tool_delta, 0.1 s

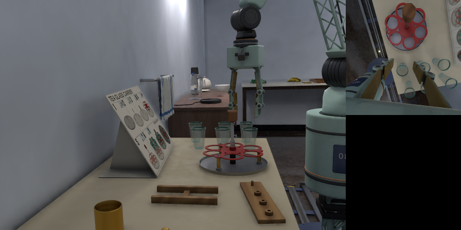R 269 193 1232, 0 100 -2, -85 1 52, 75. Camera 358, -1 16 99, 100 4 0

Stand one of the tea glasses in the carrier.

R464501521499498494500
